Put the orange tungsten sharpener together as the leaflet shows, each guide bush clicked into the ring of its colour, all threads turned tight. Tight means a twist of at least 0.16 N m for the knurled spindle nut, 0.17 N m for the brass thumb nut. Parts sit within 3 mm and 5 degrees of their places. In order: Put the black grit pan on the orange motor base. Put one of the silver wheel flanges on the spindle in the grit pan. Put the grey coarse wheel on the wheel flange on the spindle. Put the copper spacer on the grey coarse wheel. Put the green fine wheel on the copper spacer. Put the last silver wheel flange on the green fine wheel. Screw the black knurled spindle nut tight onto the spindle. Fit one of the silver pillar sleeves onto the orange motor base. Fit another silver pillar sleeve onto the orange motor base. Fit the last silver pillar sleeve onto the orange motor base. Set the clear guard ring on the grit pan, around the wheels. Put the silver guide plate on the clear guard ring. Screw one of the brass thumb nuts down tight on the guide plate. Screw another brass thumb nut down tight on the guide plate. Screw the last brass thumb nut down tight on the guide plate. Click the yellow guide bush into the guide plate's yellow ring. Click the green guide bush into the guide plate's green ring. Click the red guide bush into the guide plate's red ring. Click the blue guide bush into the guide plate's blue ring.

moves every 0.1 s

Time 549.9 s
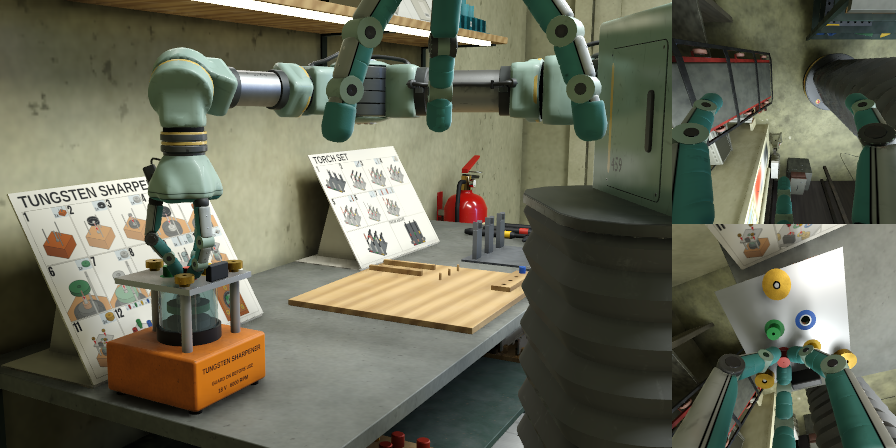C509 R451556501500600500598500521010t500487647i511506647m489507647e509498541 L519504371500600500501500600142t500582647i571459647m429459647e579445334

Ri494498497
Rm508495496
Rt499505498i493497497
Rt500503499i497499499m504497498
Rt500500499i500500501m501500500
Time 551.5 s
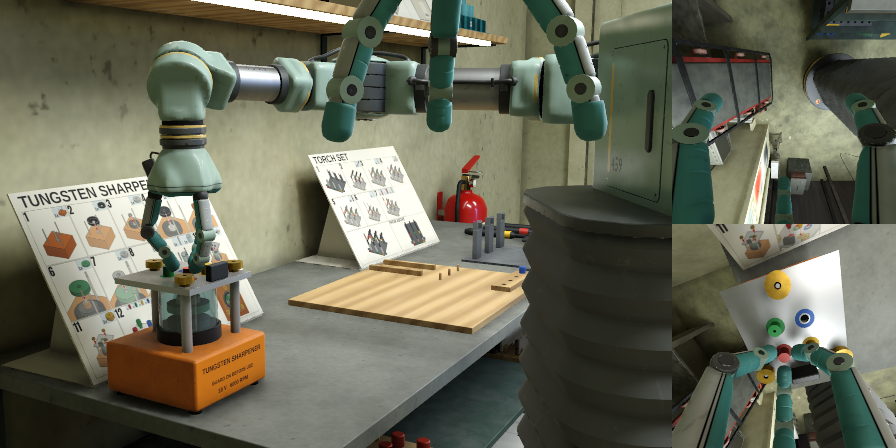C509 R450553501500600500598500521020t500482647i516509647m484509647e509497541 L519504372500600500501500600142t500582647i571459647m429459647e579445334

R502492501
hold
hold
Rt500505500i495497500m505497500
hold
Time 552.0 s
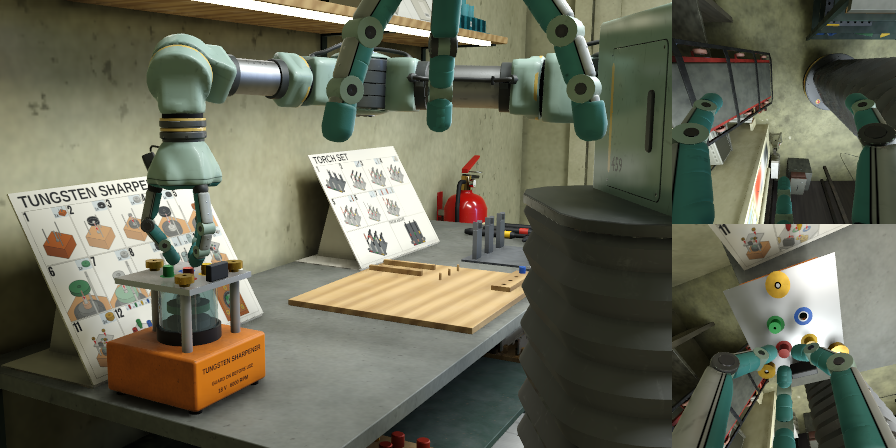C509 R451552501500600500598500521020t500482647i516509647m484509647e509496541 L519504372500600500501500600142t500582647i571459647m429459647e579445334

Rt500505500i495497500m505497500
Rt500505500i494497500m505497500
Rt500505500i495497500m505497500
Rt500505500i494497499m505497499
Rt500505500i495497499m505497499
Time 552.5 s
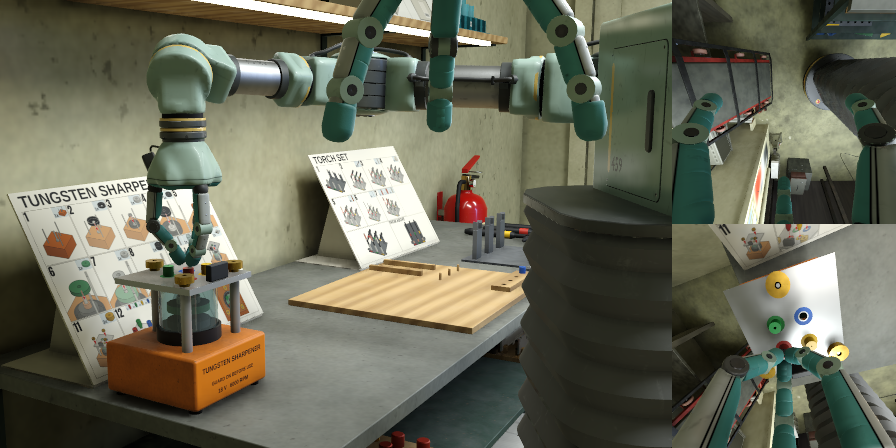C509 R451552501500600500598500521001t500491647i508504647m493505647e509496541 L519504371500600500501500600142t500582647i571459647m429459647e579445334

Rt500503498i495497497m505497497
R502501501t500507496i490494494m510494494
R502504501t500504498i493496497m506496497
R502507501i494497497
R501508501
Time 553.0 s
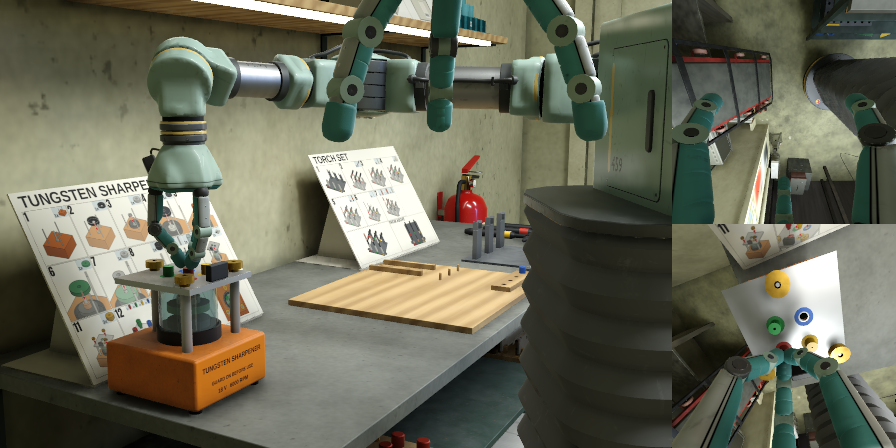C509 R451553501500600500598500521000t500492647i506503647m494503647e509496541 L519504371500600500501500600142t500582647i571459647m429459647e579445334

R501509501
R501512501m506497497
R501513502
hold
R500510502
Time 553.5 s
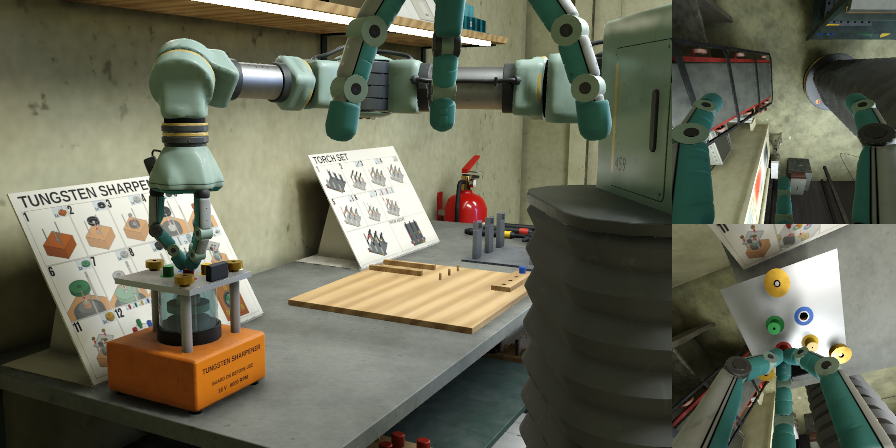C509 R451553501499600500598501521000t500492647i506503646m494503646e509497541 L519504371500600500501500600142t500582647i571459647m429459647e578445334

R500505502
R500501502
R501497502
R501495502t500503498i496498498m504498498
Rt500497499i502501499m498501499
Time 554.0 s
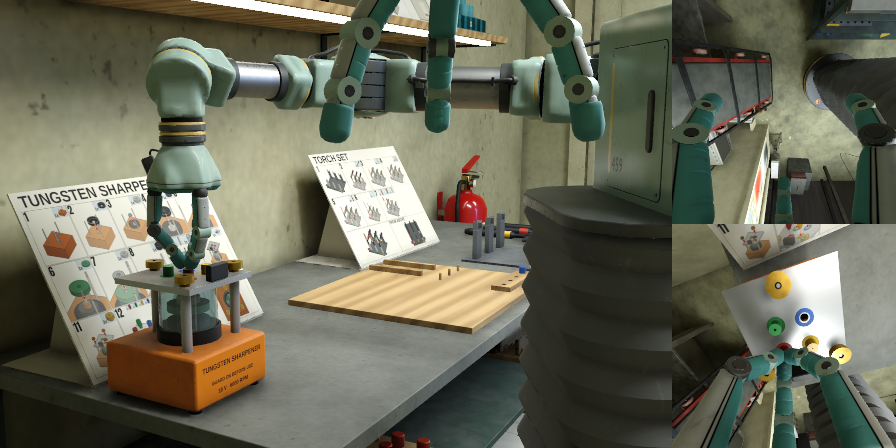C509 R450553501500600500598500521000t500492647i507504647m494504647e509496541 L518504372500600500501500600142t500582647i571459647m429459647e578445334

Rt500491500i508505500m492504500
Rt500490500i510506500m490506500
Ri508505500m492505500
hold
Ri501501500
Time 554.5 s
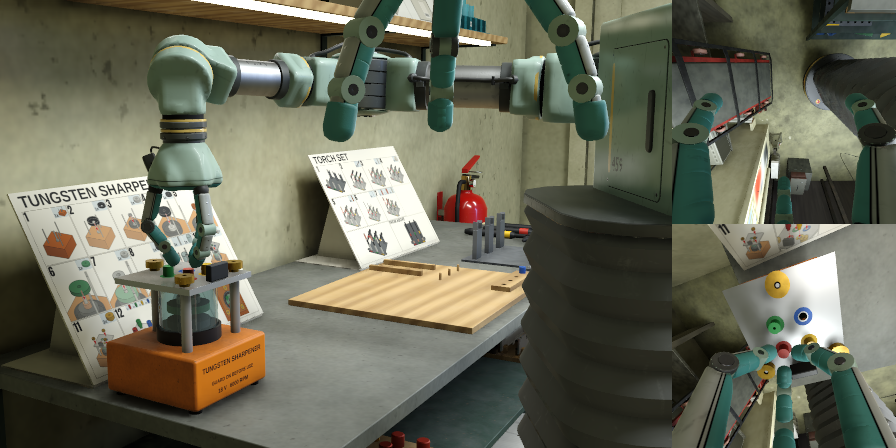C509 R451552501500600500598500521021t500482647i516509646m484509646e509496541 L519504371500600500501500600142t500582647i571459647m429459647e579445334

hold
R501501501
R502505501
R502508501
R502511501e498512497
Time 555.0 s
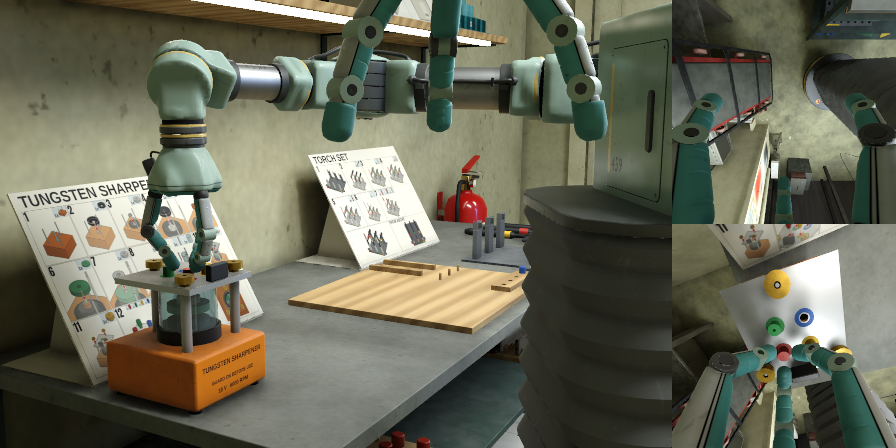C509 R451554501500600500598500521021t500482647i516509646m484510646e509497541 L519504372500600500501500600142t500582647i571459647m429459647e579445334

R501509501
hold
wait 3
Ri501501501
Rt500504500i497499500m503498500
Rt500505500i496498500m504498500
